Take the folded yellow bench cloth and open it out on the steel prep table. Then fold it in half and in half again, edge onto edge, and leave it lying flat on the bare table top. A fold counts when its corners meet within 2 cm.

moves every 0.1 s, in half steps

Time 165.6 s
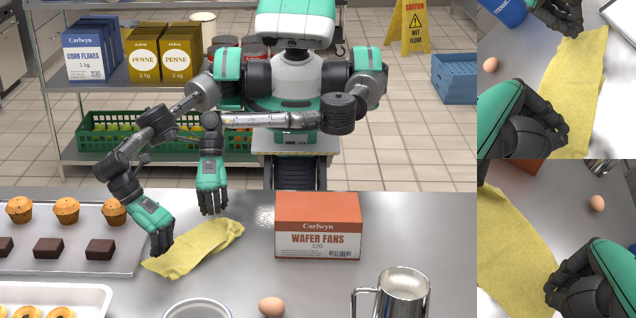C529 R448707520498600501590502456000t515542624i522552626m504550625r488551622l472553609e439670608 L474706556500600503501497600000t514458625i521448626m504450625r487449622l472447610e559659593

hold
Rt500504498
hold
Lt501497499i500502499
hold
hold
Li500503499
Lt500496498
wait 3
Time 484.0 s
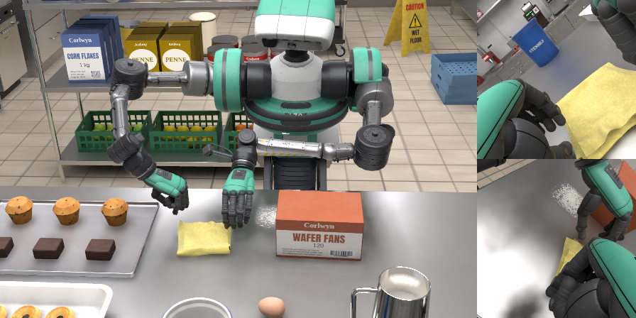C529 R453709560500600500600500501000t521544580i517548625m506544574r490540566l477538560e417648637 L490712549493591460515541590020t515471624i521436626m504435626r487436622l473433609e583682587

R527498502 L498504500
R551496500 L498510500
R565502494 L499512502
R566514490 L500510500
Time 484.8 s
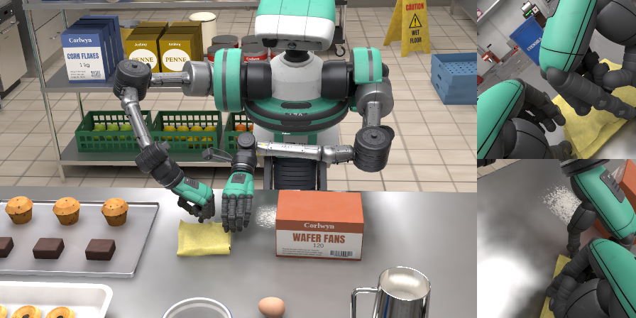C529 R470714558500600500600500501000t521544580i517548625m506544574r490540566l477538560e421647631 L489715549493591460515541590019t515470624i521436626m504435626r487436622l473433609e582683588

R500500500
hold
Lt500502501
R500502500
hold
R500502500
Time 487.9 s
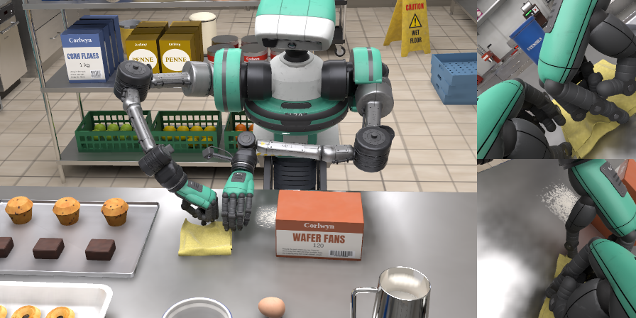C529 R472716557500600500600500501000t521544580i517547624m506544574r490540566l477538560e422647629 L489714550493591460515541590020t515471624i521436626m504435626r487436622l473433609e582683588

L500500500
L502496500
Ri500502501 L504488501
Ri500502501 L508480500
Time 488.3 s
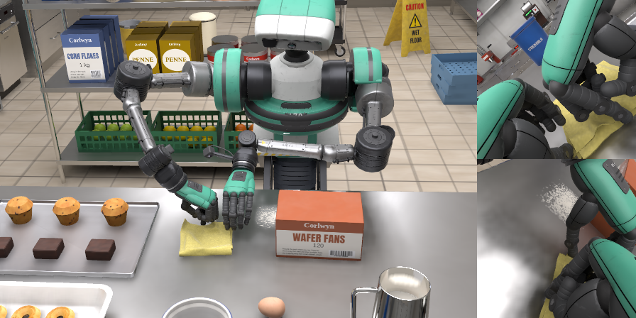C529 R472716557500600500600500501000t521544580i518546624m506544574r490540566l477538560e422647629 L490713550493591460515541590023t515473624i521436626m504435626r487436622l473433609e583683588

R500496500 L510474500t500498500
R500488500i499502501 L507474502
R500476498 L501478506t500497500
R491462480 L499488506
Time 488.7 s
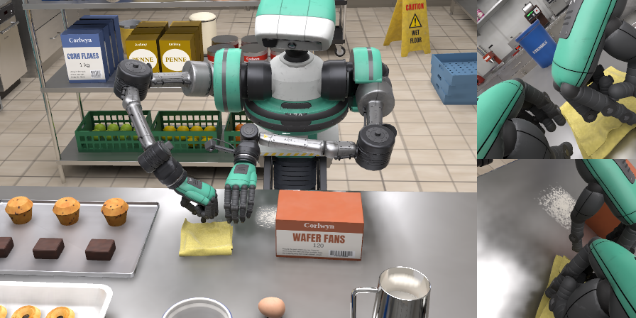C529 R472713556500600500600500502000t521544580i517547624m506544574r490540566l477538560e422646629 L491708551493591460515541590020t515471624i521436626m504435626r487436622l473433609e584682587

R483456465i500501500
R489470472
hold
Ri500502501
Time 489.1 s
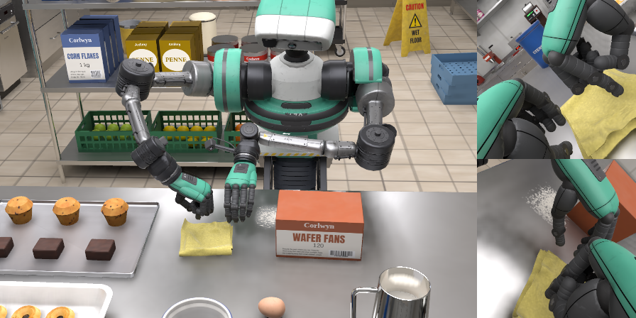C529 R470708551500600500600500502000t521544580i518546624m506544574r490540566l477538560e424644626 L491708551493591460515541590020t515471624i521436626m504435626r487436622l473433609e584682587

Ri500502501
R499502502 L497500503
R491512506 L481506513
R486522512 L463514524
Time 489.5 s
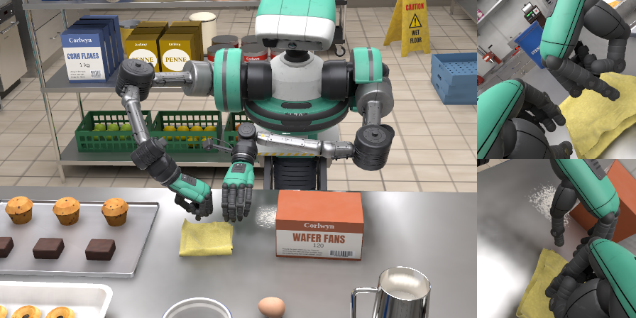C529 R469709552500600500600500502000t521544580i518548625m506544574r490540566l477538560e423645627 L489709553493591460515540590020t515470624i521436626m504435626r487436622l473433609e582682588

R484528512 L464520521e465504509
R487526507 L479524515e481504505
R493518504 L493520506
R496510501 L500514502
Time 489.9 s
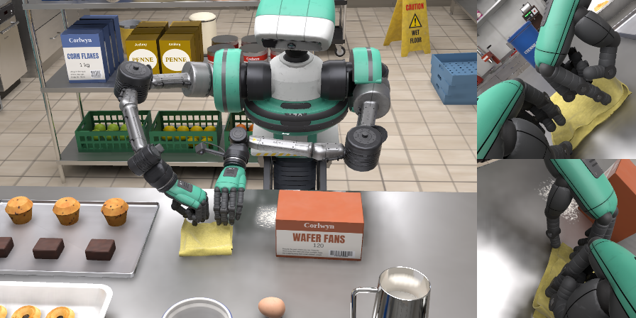C529 R466714554500600500600500502000t521544580i518548625m506544574r490540566l477538560e422647628 L484714556493591460515541590020t515470624i521436626m504435626r487436622l473433609e577683589

L500506500
hold
hold
hold
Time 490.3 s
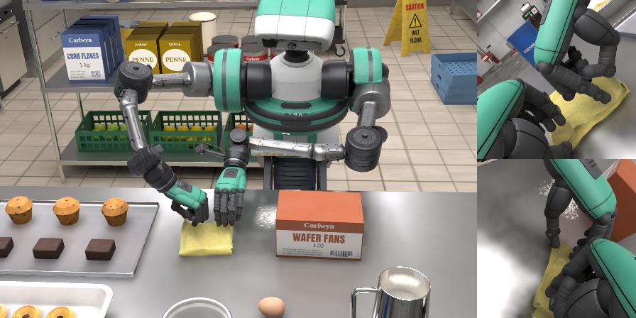C529 R466714554500600500600500501000t521544580i518548625m506544574r490540566l477538560e422647628 L484714556493591460515541590020t515470624i521436626m504435626r487436622l473433609e577684589

R494500501 L502500500
R488500503 L503500497
R486498503
R486498503 L501500498
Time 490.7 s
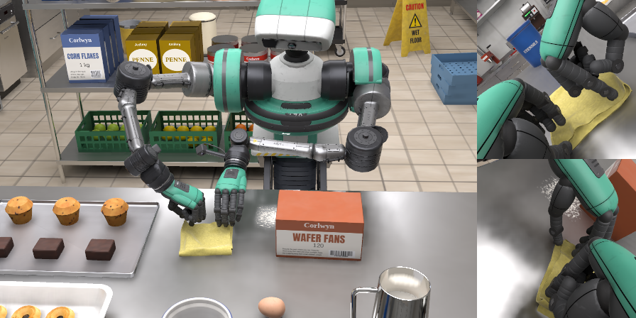C529 R464714554500600500600500501000t521544580i518548625m506544574r490540566l477538560e421647629 L485714555493591460515541590020t515470624i521436626m504435626r487436622l473433609e577684589

R486500503 L503500497
R488500503 L503500495t499501500
R492498502 L501500498
hold
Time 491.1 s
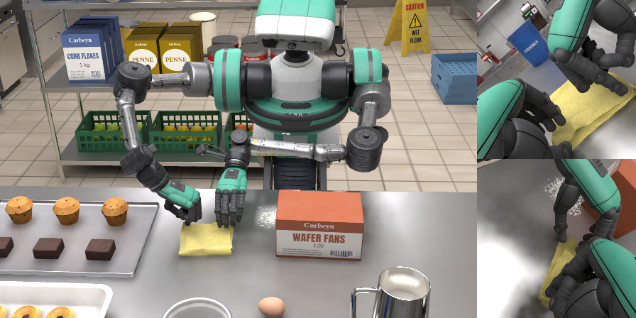C529 R462714554500600500600500501000t521544580i518548625m506544574r490540566l477538560e421648630 L485714555493591460515541590020t515470624i521436626m504435626r487436622l473433609e578684589

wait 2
R499502502
R497504503
R492504502
R488502503
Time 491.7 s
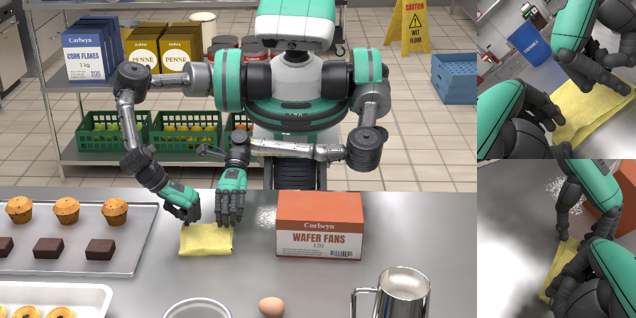C529 R461715555500600500600500501000t521544580i518548625m506544574r490540566l477538560e421648630 L485714555493591460515541590020t515470624i521436626m504435626r487436622l473433609e578684589

R486502503
R488502503
R493504504
R495504503
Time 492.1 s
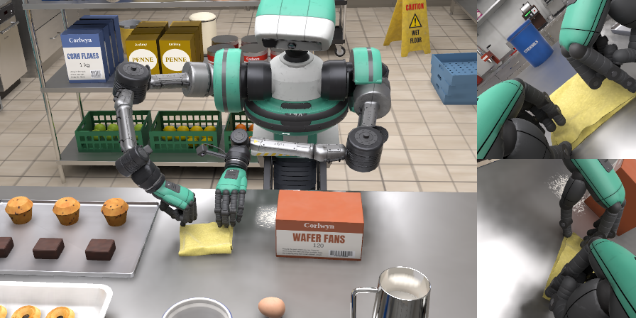C529 R458716555500600500600500501000t521544580i518548625m506544574r490540566l477538560e420649631 L485714555493591460515541590020t515470624i521436626m504435626r487436622l473433609e578684589

hold
Ri499500500
Lt500502500
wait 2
R500502500
hold
R500504500 L500496502
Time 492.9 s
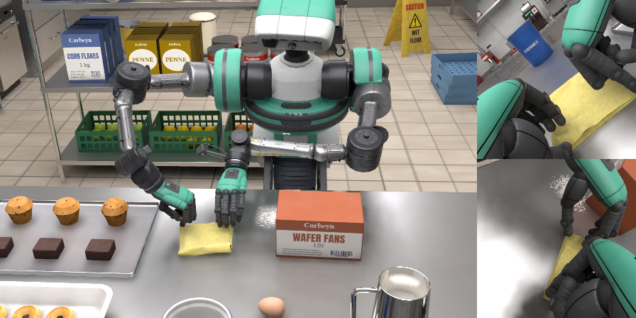C529 R458716556500600500600500501000t521544580i517548624m506544574r490540566l477538560e420649631 L485714555493591460515541590021t515471624i521436626m504435626r487436622l473433609e578684589

L501488506
L509480504t500500501
R498504500 L516474498t500499500
Ri500501500 L522476490
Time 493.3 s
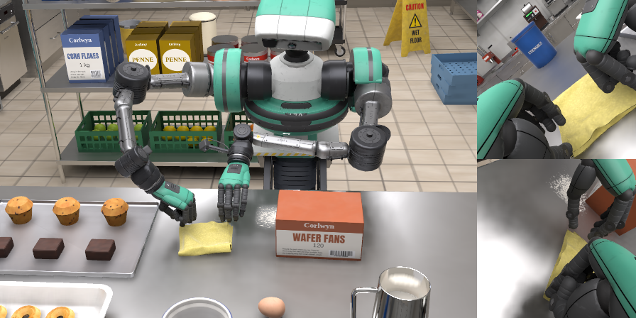C529 R458716556500600500600500502000t521544580i517547624m506544574r490540566l477538560e420649631 L487710555493591460515541590021t515472625i521436626m504435626r487436622l473433609e579683588

L525480484
L518488487
Ri499503501
Ri499503501 L500498500
hold
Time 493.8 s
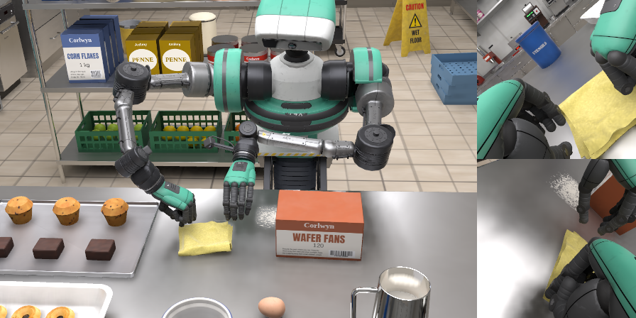C529 R458716556500600500600500501000t521544580i517546624m506544574r490540566l477538560e420649631 L490708553493591460515541590020t515471624i521436626m504435626r487436622l473433609e583682587

Ri499504501
hold
hold
Ri499505501 L500500500
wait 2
Ri499506502
hold
R500498500
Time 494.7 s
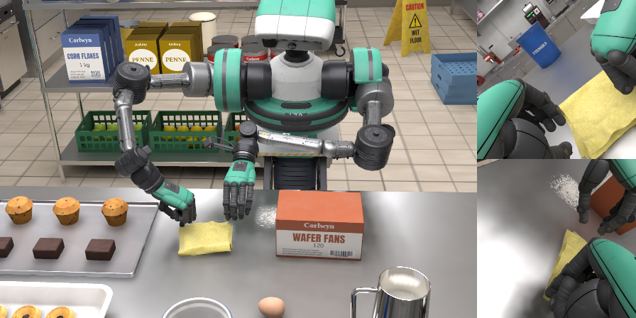C529 R458716556500600500600500501000t521544580i517548625m506544574r490540566l477538560e420649631 L490708553493591460515541590020t515471624i521436626m504435626r487436622l473433609e583682587

R500492500
R502480500
R508470498i500501500
R526464489i500497499
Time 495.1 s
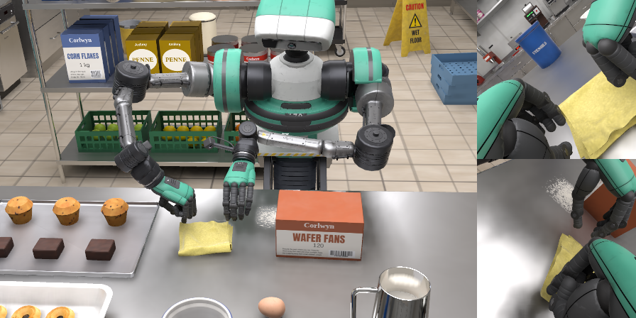C529 R459711555500600500600500501000t521544580i517551626m506544574r490540566l477538560e420648632 L490708553493591460515541590020t515471624i521436626m504435626r487436622l473433609e583682587

R540464480
R531476484i500497499
R513492493
Ri500499500
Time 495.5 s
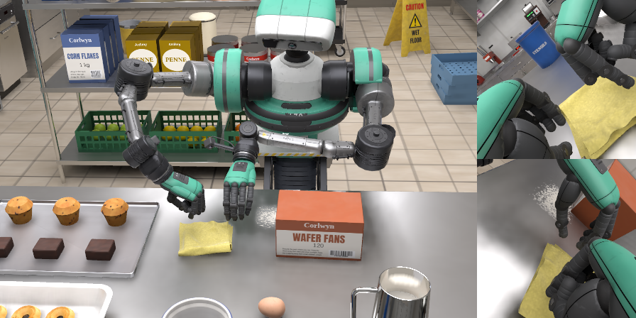C529 R464708553500600500600500502000t521544580i517548624m506544574r490540566l477538560e422645629 L491708553493591460515541590020t515471624i521436626m504435626r487436622l473433609e583682587

hold
hold
hold
R515508511 L500516492
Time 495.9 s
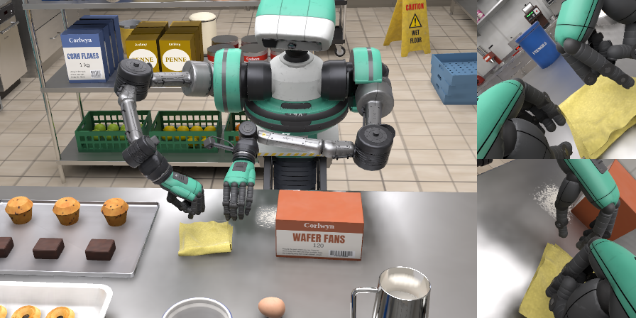C529 R465708553500600500600500501000t521544580i517548625m506544574r490540566l477538560e422645629 L490708553493591460515541590020t515471624i521436626m504435626r487436622l473433609e583682587

R528518520 L500530484e502504501
R529524524 L499530486
R521528519 L501520494
R513524511 L500514500
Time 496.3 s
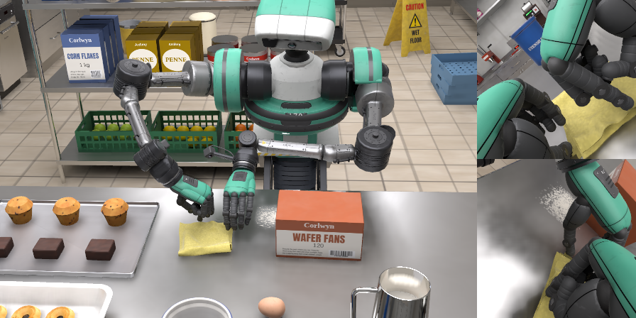C529 R470713557500600500600500502000t521544580i517548625m506544574r490540566l477538560e421646630 L490714550493591460515541590020t515471624i521436626m504435626r487436622l473433609e583683588

R505516503 L500508500
R500508500 L500504500
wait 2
L500502500
R500500500
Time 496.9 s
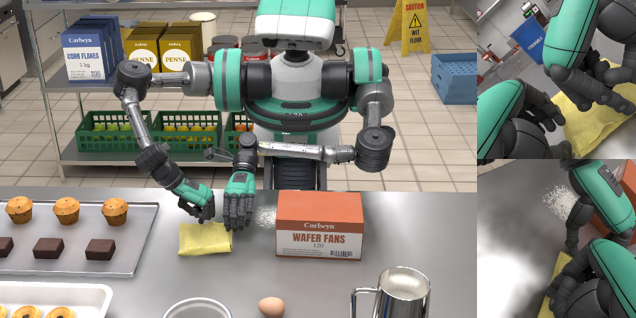C529 R470715557500600500600500501000t521544580i517548625m506544574r490540566l477538560e421647630 L490715550493591460515541590019t515470624i521436626m504435626r487436622l473433609e583684588

R500502500
R500504500 Lt500502501
hold
R500502500
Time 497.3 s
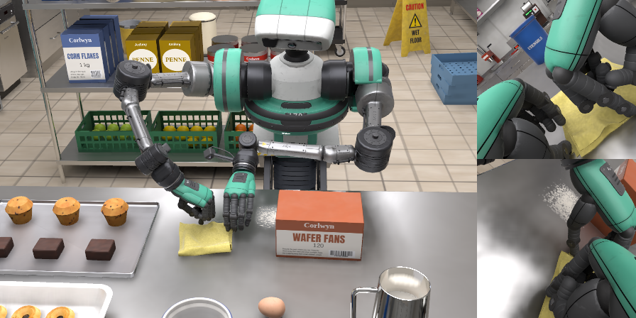C529 R470715557500600500600500501000t521544580i517548625m506544574r490540566l477538560e421647630 L490715550493591460515541590019t515469624i521436626m504435626r487436622l473433609e583684588

R500502500 Lt500503501
R500504500
R500504500
R500500500 L500500500t500504501
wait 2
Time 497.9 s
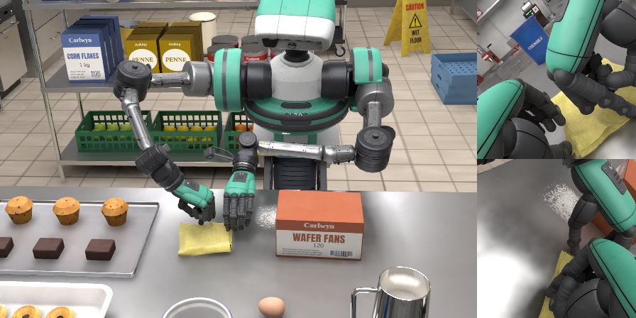C529 R470716557500600500600500501000t521544580i517548625m506544574r490540566l477538560e421647630 L490714550493591460515541590020t515470625i521436626m504435626r487436622l473433609e583684588

Lt500504500
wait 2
R502500500 L499502502
R501500498 L499502504
R503500497 L499500504
R503500497 L499500504
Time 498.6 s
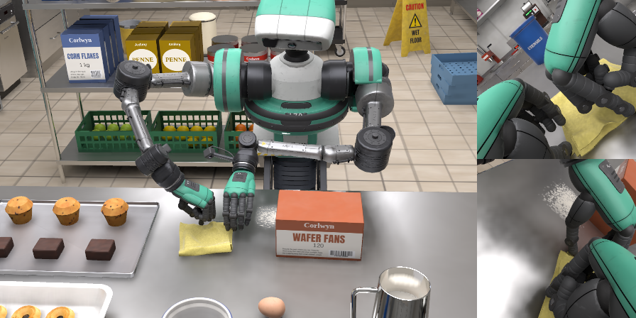C529 R470716557500600500600500501000t521544580i517548624m506544574r490540566l477538560e421647630 L490714551493591460515541590020t515471624i521436626m504435626r487436622l473433609e583684588

R503500497 L499500506
R503500497 L499502506
hold
hold
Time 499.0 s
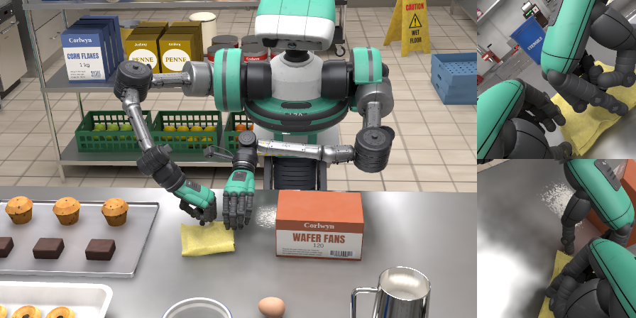C529 R471716556500600500600500501000t521544580i517547624m506544574r490540566l477538560e421647629 L490715552493591460515541590020t515471624i521436626m504435626r487436622l473433609e583684588

hold
R504500499i500501500 L498500500
R506500499 L499500502
L500496502
Ri500501500 L504488499t500502501
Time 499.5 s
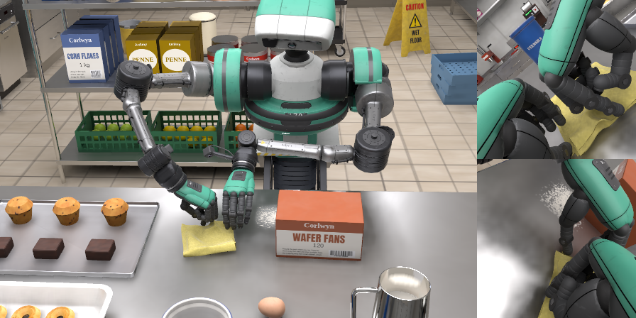C529 R472716556500600500600500501000t521544580i517547624m506544574r490540566l477538560e422647629 L490714552493591460515540590021t515472624i521436626m504435626r487436622l473433609e582684588

R500500500i500499500 L508480498
L510474500t500498500
L508474500
R500498500i500502500 L504480499
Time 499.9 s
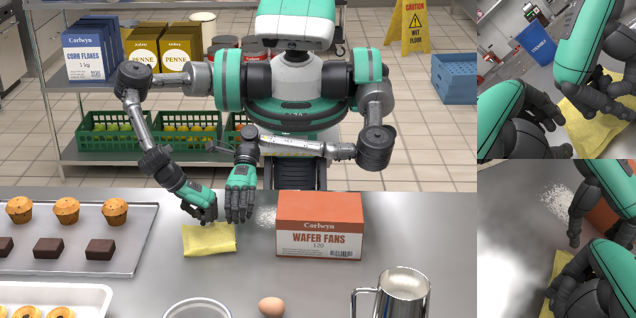C529 R472716556500600500600500501000t521544580i517546624m506544574r490540566l477538560e422647629 L491710552493591460515541590021t515472625i521436626m504435626r487436622l473433609e584682587

R500488500 L500488498
R497476497i499503501
R480462484i500501501
R465456474
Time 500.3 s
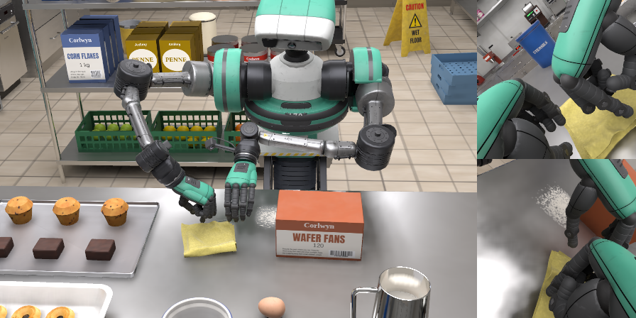C529 R470711555500600500600500501000t521544580i517550625m506544574r490540566l477538560e422646629 L491708552493591460515541590021t515471625i521436626m504435626r487436622l473433609e584682587

R472470480
R490490492
hold
hold
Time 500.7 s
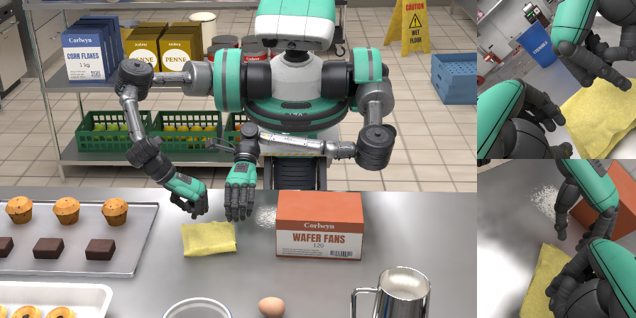C529 R466707552500600500600500502000t521544580i518548625m506544574r490540566l477538560e423645628 L491708552493591460515541590021t515471625i521436626m504435626r487436622l473433609e584682587

R473504498 L500508502
R445512495 L499518502
R441520496 L498524500
R458524498 L498522500
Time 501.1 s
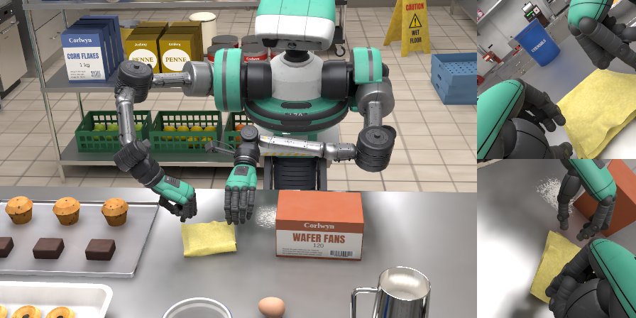C529 R458710551500600500600500502000t521544580i518548625m506544574r490540566l477538560e422647628 L491711552493591460515541590021t515471625i521436626m504435626r487436622l473433609e584683588

R477522499 L500516500e500500500
R492520500 L500510502
R500514500 L500506502
R502510500
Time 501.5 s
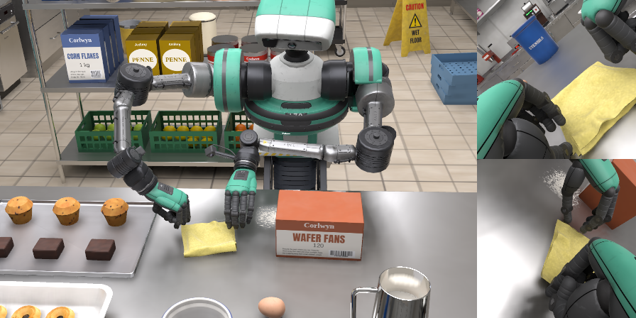C529 R455714551500600500600500502000t521544580i518548625m506544574r490540566l477538560e422648628 L491714552493591460515541590021t515471625i521436626m504435626r487436622l473433609e584684588

R500506500 L500502500
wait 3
R502500500
hold
hold
L501500498
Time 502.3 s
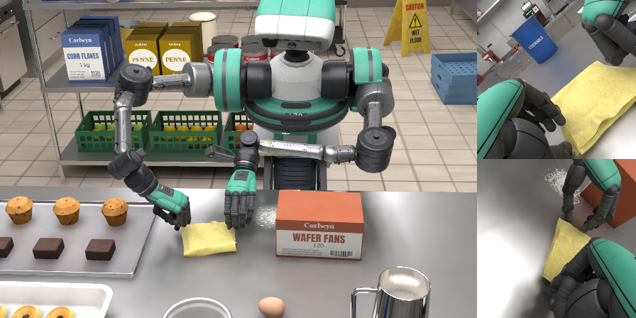C529 R455715551500600500600500501000t521544580i518548625m506544574r490540566l477538560e422649627 L491714552493591460515541590020t515471624i521436626m504435626r487436622l473433609e584684588

hold
hold
hold
R504498501
R507500502
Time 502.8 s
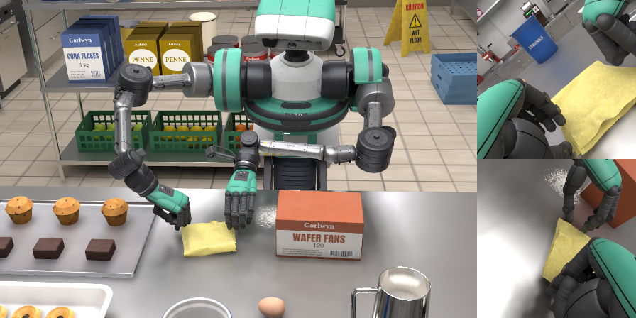C529 R455715551500600500600500501000t521544580i518548625m506544574r490540566l477538560e422649627 L491714552493591460515541590020t515471624i521436626m504435626r487436622l473433609e584684588

R509500502
R508500500
R508498500
R508500500
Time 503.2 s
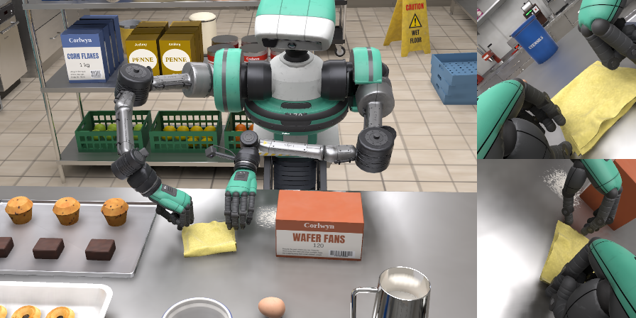C529 R457715551500600500600500502000t521544580i518548625m506544574r490540566l477538560e422648627 L491714552493591460515541590020t515471624i521436626m504435626r487436622l473433609e584684588

R504500501
hold
Lt500501500
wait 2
R494498499
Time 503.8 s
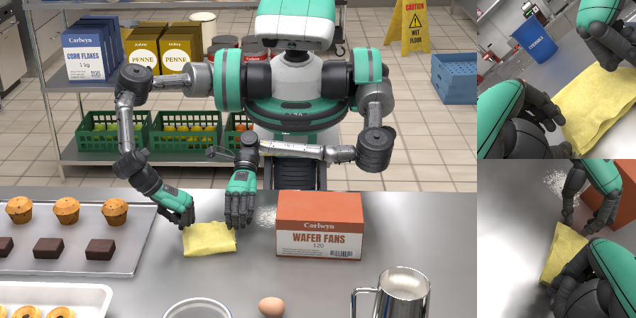C529 R458715551500600500600500502000t521544580i518548625m506544574r490540566l477538560e422648627 L491714552493591460515541590020t515471624i521436626m504435626r487436622l473433609e584684588

R486498501
R482496500
R482494500
R488494501 Lt500501500
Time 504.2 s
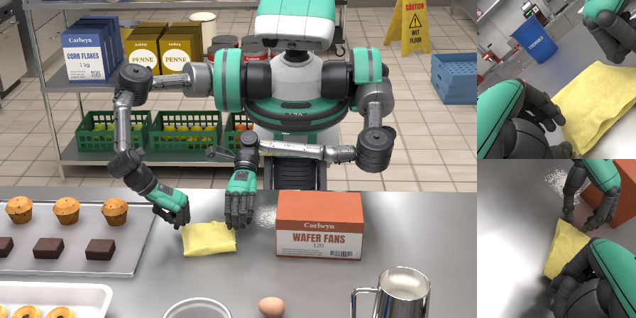C529 R454714551500600500600500502000t521544580i518548625m506544574r490540566l477538560e422649628 L491714552493591460515541590020t515471624i521436626m504435626r487436622l473433609e584684588

hold
hold
hold
R503486503
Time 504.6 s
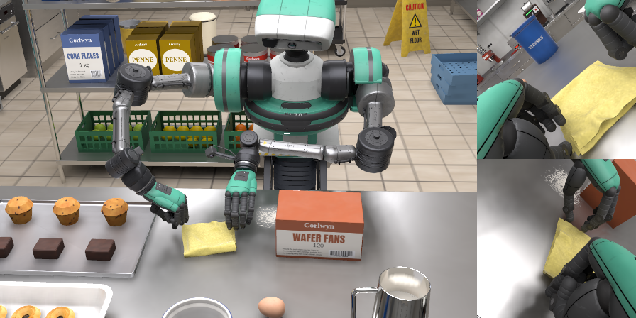C529 R454714551500600500600500501000t521544580i518548625m506544574r490540566l477538560e422649628 L491714552493591460515541590020t515471624i521436626m504435626r487436622l473433609e584684588

R508474506
R519476510
R528486512
R525500508
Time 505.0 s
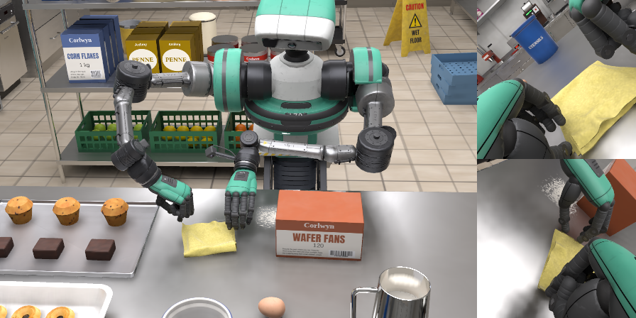C529 R458710553500600500600500502000t521544580i518548625m506544574r490540566l477538560e421647630 L491714552493591460515541590020t515471624i521436626m504435626r487436622l473433609e584684588

R517510504
R509516502
R500516502
R497516503
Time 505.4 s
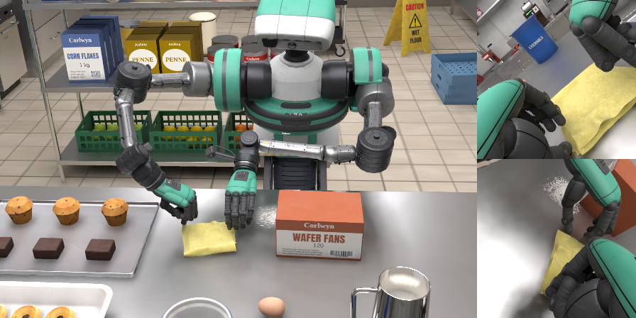C529 R459713554500600500600500502000t521544580i518548625m506544574r490540566l477538560e421648630 L491714552493591460515541590020t515471624i521436626m504435626r487436622l473433609e584684588

R495514503
R496512501
R498508500
R500504500
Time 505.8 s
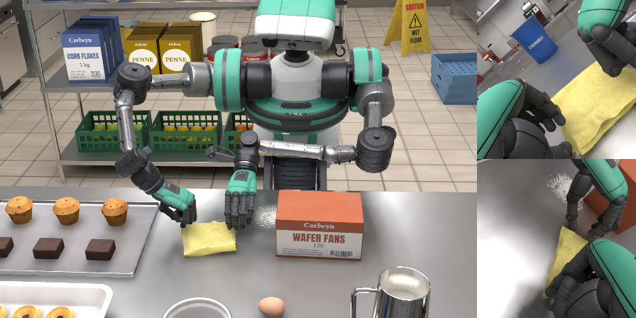C529 R458716554500600500600500501000t521544580i518548625m506544574r490540566l477538560e421648630 L491714552493591460515541590020t515471624i521436626m504435626r487436622l473433609e584684588

R500502500
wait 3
R500502500i499500500
hold
R500504500
hold
R498502500
hold
hold
Lt500500501
hold
L498500500
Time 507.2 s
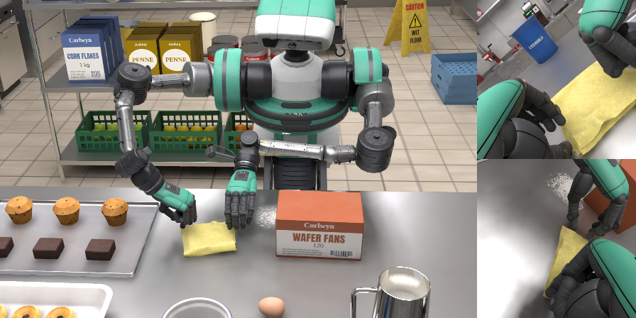C529 R458716554500600500600500501000t521544580i517548624m506544574r490540566l477538560e421649630 L491714552493591460515541590020t515470625i521436626m504435626r487436622l473433609e584684588

L498502500
L496502501
L497502503
L497502503t501502500
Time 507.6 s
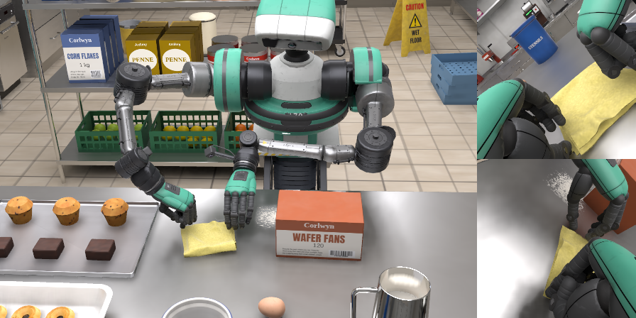C529 R458716554500600500600500501000t521544580i517548624m506544574r490540566l477538560e421649630 L491714552493591460515541590018t515469625i521436626m504435626r487436622l473433609e583684588

L495502503
hold
Lt500503500
Ri499501500 Lt500504500
hold
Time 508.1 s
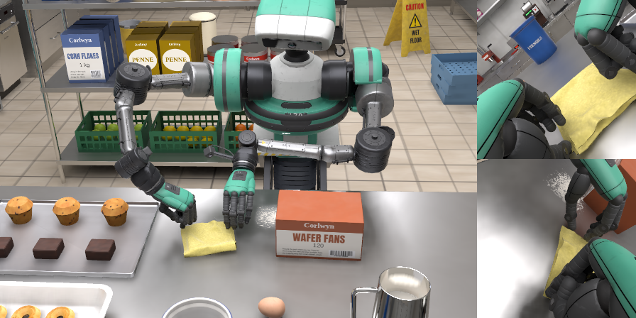C529 R458716554500600500600500501000t521544580i517547624m506544574r490540566l477538560e421649630 L490715553493591460515541590019t515469624i521436626m504435626r487436622l473433609e583684588

hold
R500502500i499503501 L498500500
L496500501
L496498501t500503501
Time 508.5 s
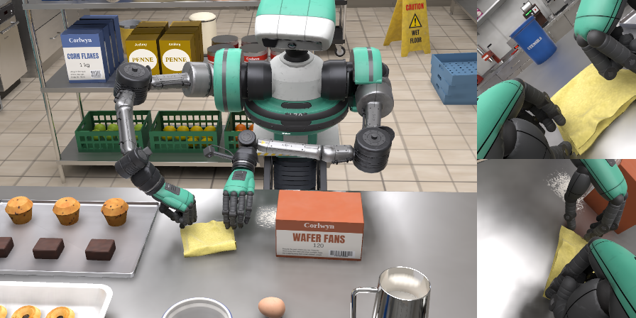C529 R458716554500600500600500501000t521544580i517547624m506544574r490540566l477538560e421649630 L490715553493591460515541590020t515471624i521436626m504435626r487436622l473433609e582684588

L498494500
R500500500i499503501 L500490500
R500494500i499504501 L502484500
R500486500 L506474499t500498500
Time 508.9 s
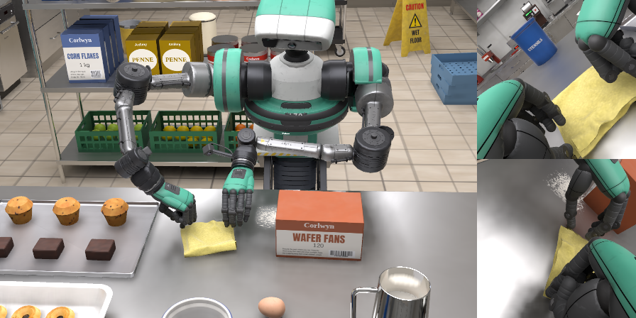C529 R458716554500600500600500501000t521544580i517548625m506544574r490540566l477538560e421649630 L490713553493591460515541590023t515473625i521436626m504435626r487436622l473433609e582684588

R500474500i499502500 L506468499
R504462501i500501500 L504478501
R506460501 L502490501
R504472499i500502501
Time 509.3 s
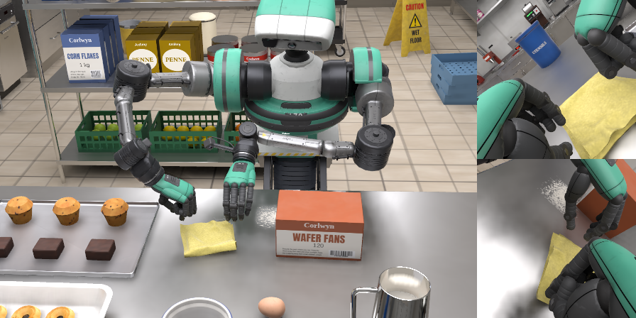C529 R459709554500600500600500502000t521544580i517546624m506544574r490540566l477538560e421646631 L491708553493591460515541590020t515471625i521436626m504435626r487436622l473433609e583682587

R502490500i500502501
hold
hold
R502496501 L500478502502502500500t500504500i500495500m500495500r500495500l500495500
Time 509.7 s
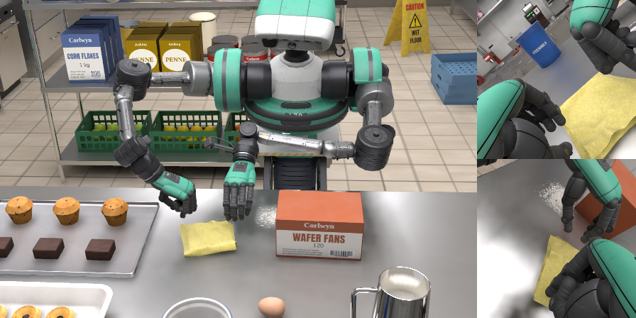C529 R459708554500600500600500502000t521544580i517548625m506544574r490540566l477538560e421646631 L491708553493591460515541590020t515471625i521436626m504435626r487436622l473433609e583682587

R505490503500502500500 L505452503504502499500t500510500i500490500m500490500r500489500l500490500e504474493
R507486502500504500500 L509426504506504499500t500515500i500485500m500485500r501489500l500488500e506462490
R507484504500504500500 L514410505506506499500t500516500i500484500m500485500r500485500l500485500e508460490
R509484504500504500500 L527410510508508498500r500489500e520464491
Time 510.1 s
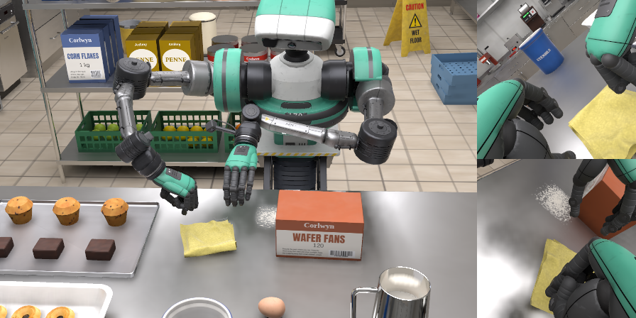C529 R460705554500600500600500499000t521544580i517548625m506544574r490540566l477538560e420645632 L492694554493593464518537591048t515484625i521421626m504421626r488423622l473420609e584675586

R509482504500504500500 L547418513510508498500l500493500e535470491
R511480503500504500500 L566436519512512497500e558476494
R509482504500504500500 L581454521513514495500e582468496
R509482504500504500500 L588462522511514495500e589470501
